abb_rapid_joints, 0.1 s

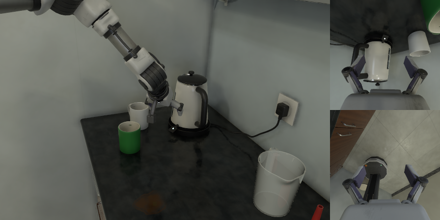R joints 116 0 67 0 -49 0, 680 -247 244, 0 0 -100, 0 -100 0, 96. L joints 127 74 77 -116 -45 117, 371 840 150, -2 62 -79, -100 -4 0, 96. Torso joints 818. Camera 708 8 594, -34 83 -44, 92 39 3
T_ROB_R: MoveAbsJ [116.2,0.1,67.5,-0.1,-48.6,-0.1], vmax, fine, tool0;
T_ROB_R: g_MoveTo 96.0;
T_ROB_L: MoveAbsJ [126.6,73.8,77.5,-116.2,-45.3,116.7], vmax, fine, tool0;
T_ROB_L: g_MoveTo 96.0;
Set_torso [817.7];

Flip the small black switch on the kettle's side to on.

T_ROB_R: MoveAbsJ [116.1,0.1,67.4,-0.1,-48.6,-0.1], vmax, fine, tool0;
T_ROB_L: MoveAbsJ [127.6,74.5,78.0,-117.0,-46.1,116.6], vmax, fine, tool0;
